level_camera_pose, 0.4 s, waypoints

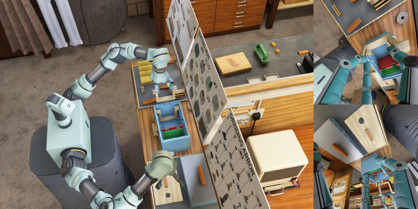R -31 1297 618, 8 93 36, -63 -23 74, 101, tips 0 -109 130, 29 16 146, -29 17 147. L -74 1281 1058, -10 99 -2, 98 11 18, 37, tips 0 64 147, 8 0 146, -7 0 146. Base. Camera 1527, -5 80 60, 100 7 0
R492824404508593536437477574101t500500500i500500500m500500500 L482820515490599498598511518037t500500500i500500500m500500500 B500500500

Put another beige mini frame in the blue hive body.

R492824404508593536437477574102 L486824495490600498598510519069t500525493i503483504m498484504
